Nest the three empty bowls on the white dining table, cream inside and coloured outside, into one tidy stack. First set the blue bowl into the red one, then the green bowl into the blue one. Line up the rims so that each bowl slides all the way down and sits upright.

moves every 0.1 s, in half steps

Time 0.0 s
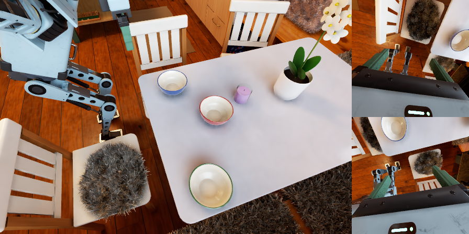C557 R462580375501600501531500405110e395533337 L456587473500600500531500405110e421545541

R500500500500500500460
R502510508500498500460
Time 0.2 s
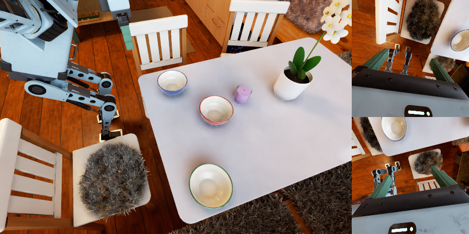C557 R462581375501600501531500405097e395533337 L456587473500600500531500405110e421545541

R507524520498496498460
R516544533496492496460
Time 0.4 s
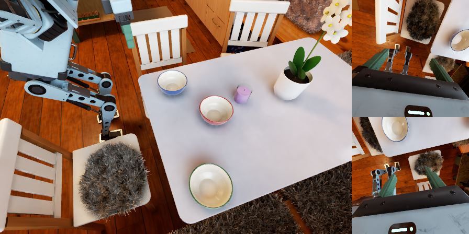C557 R463584377502600499533499406069e397533337 L456587473500600500531500405110e421545541

R521564547494486496468
R525576557492480494500
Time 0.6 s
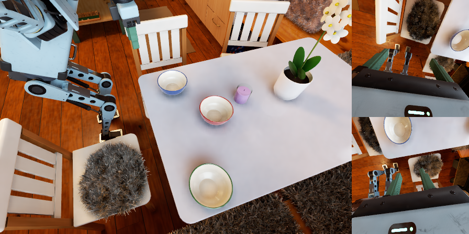C557 R466592383503600497539496408044e401532338 L456587473500600500531500405110e421545541

R525580561490478493500
R525580563490476493500
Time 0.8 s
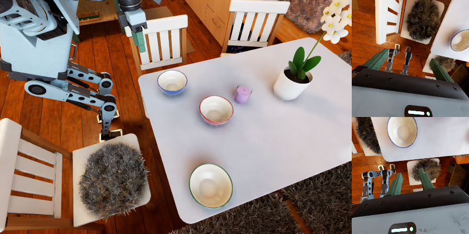C557 R468599388505600494544492411044e409531341 L456587473500600500531500405110e421545541

R525580563490476493500
R527582561490474493500
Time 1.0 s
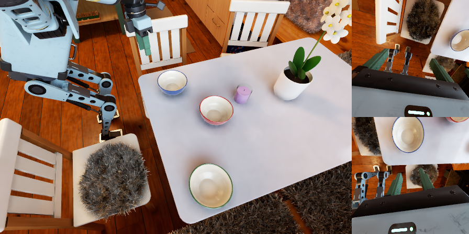C557 R472610397509599489554486417044e417529346 L456587473500600500531500405110e421545541

R529582559490474493500e585496558
R529584557489476491500e593524547
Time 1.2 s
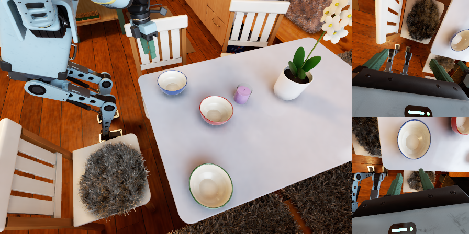C557 R475619403513598485561480423044e427528353 L456587473500600500531500405110e421545541

R529586555491476490500e592540543
R526586545494480494500e584550540
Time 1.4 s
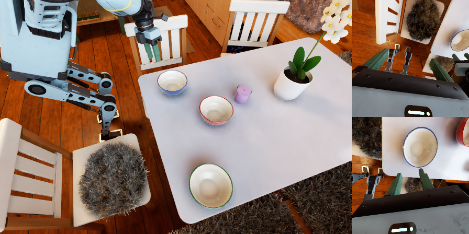C557 R478628409517597483567476430044e437533358 L456587473500600500531500405110e421545541

R526584535494484494500e576560532
R521570521496488494500e555554519
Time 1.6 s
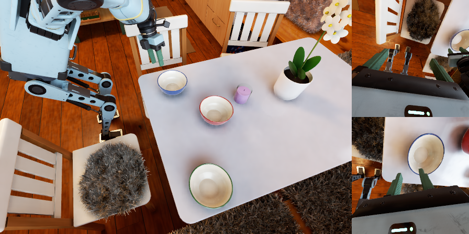C557 R480638412519596481570473434044e446539362 L456587473500600500531500405110e421545541

R514550505
R508530500500496498500
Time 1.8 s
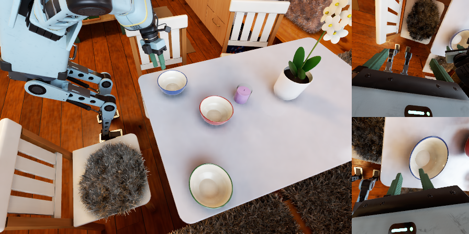C557 R481642412520596481571473435044e450543363 L456587473500600500531500405110e421545541

hold
R502502500
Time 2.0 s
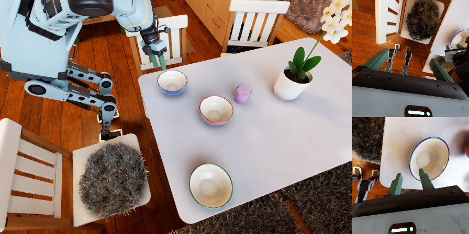C557 R481643412521596481572472436044e450544364 L456587473500600500531500405110e421545541

hold
hold
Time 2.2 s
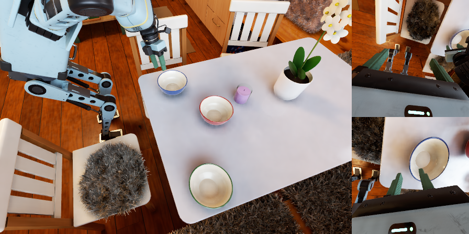C557 R482643412521596482572472436044e450544364 L456587473500600500531500405110e421545541

R502508498
R504522496500502500500
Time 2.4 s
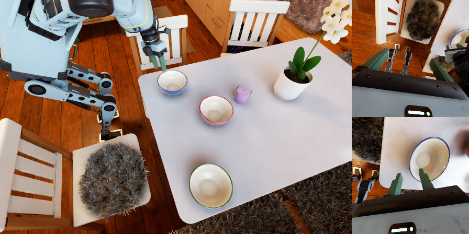C557 R482644412521596482572472436044e451544364 L456587473500600500531500405110e421545541

R508532494502502500500
R510538491
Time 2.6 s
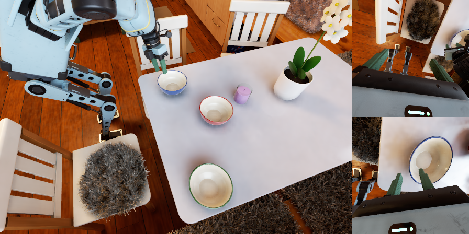C557 R483648411521596482571473435044e452546364 L456587473500600500531500405110e421545541

R508534492
R504526496
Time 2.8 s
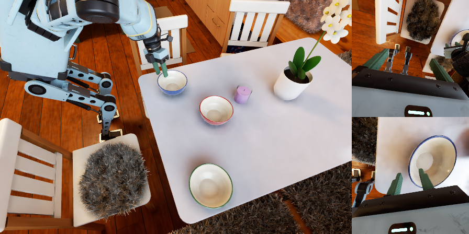C557 R483652410521596482571473435044e453548365 L456587473500600500531500405110e421545541

R502514498
hold
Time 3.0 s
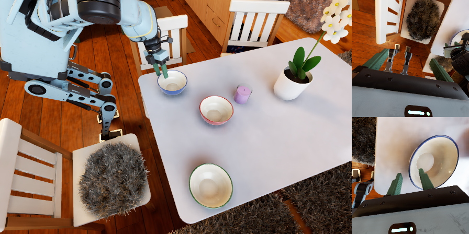C557 R484653410521596482571473435044e454549365 L456587473500600500531500405110e421545541

hold
R500500500500500500460
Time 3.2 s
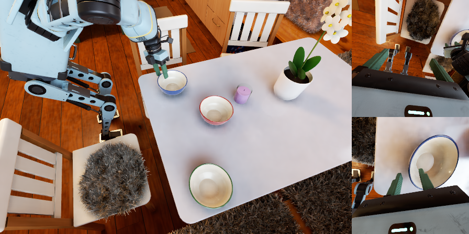C557 R484653410521596482571473435044e454549365 L456587473500600500531500405110e421545541

R500500500500500500460
R500500500500500500461
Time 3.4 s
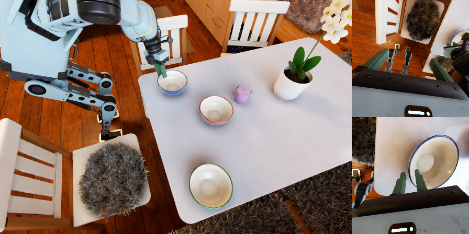C557 R484653410521596482571473435017e454549365 L456587473500600500531500405110e421545541

hold
hold
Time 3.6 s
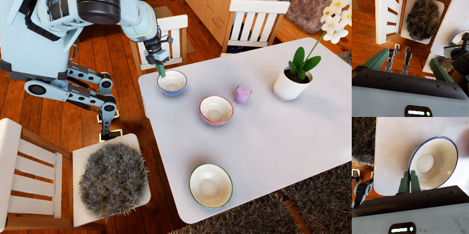C557 R484653410521596482571472436005e454549365 L456587473500600500531500405110e421545541

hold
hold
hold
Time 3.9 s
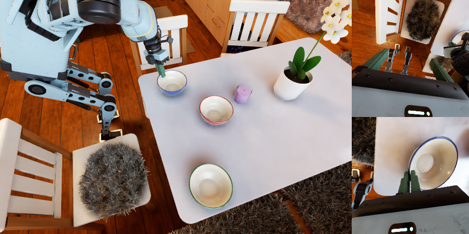C557 R484653410521596482571472436005e454549365 L456587473500600500531500405110e421545541

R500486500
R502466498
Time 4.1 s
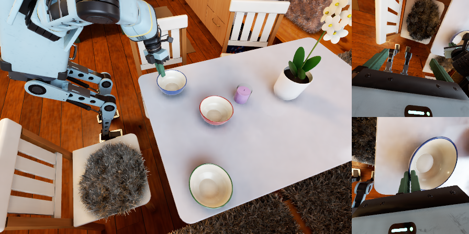C557 R484651410520596482571473435005e453548365 L456587473500600500531500405110e421545541

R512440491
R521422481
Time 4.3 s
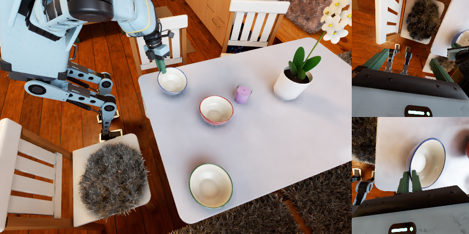C557 R485644408521596483571473435010e450546362 L456587473500600500531500405110e421545541

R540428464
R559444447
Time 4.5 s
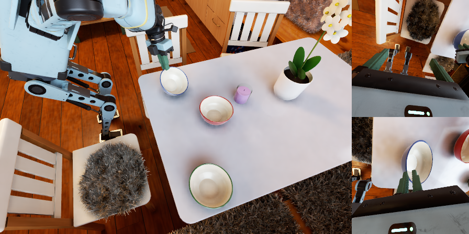C557 R489637405521596483571473435011e446544358 L456587474500600500531499405110e421545541

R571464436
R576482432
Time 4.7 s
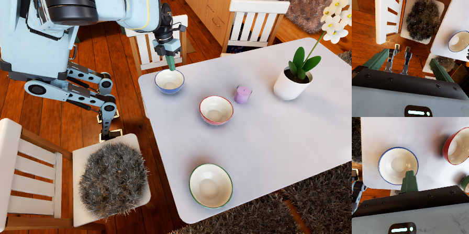C557 R498633396521596483571473435000e443545354 L456587473500600500531499405110e421545541

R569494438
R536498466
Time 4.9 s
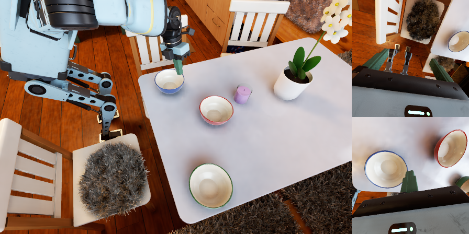C557 R505632390521596482571473435000e443547352 L456587473500600500531499405110e421545541

R510500491
hold
